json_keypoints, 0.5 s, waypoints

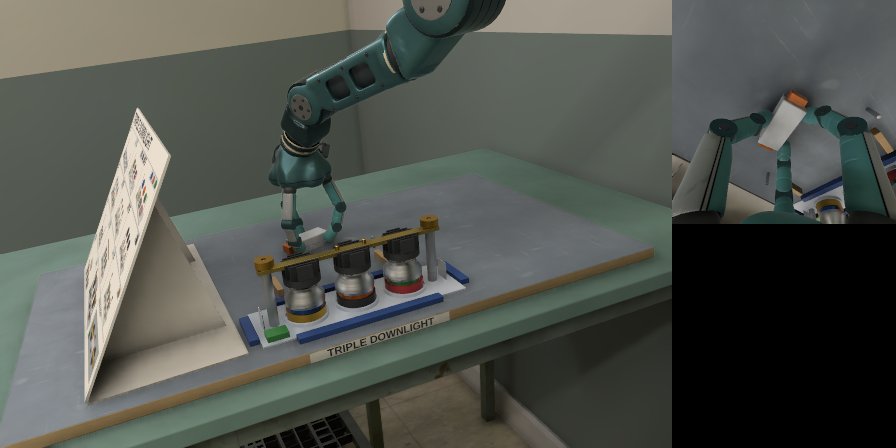R 528 303 860, 1 1 -100, -90 -43 -1, 42, tips 0 -24 155, 28 16 153, -28 16 154. Base. Camera -369 391 1219, 92 -14 -36, -19 -97 -11
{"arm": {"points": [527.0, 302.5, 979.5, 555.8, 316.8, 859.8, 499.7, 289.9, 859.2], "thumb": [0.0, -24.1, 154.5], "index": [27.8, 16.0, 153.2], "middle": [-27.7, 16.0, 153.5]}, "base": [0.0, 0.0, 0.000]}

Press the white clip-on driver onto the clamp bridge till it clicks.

{"arm": {"points": [525.6, 302.2, 994.1, 547.7, 313.1, 874.2, 504.3, 292.4, 874.0], "thumb": [0.0, -6.5, 144.9], "index": [18.8, 10.5, 149.7], "middle": [-18.8, 11.0, 148.9]}}
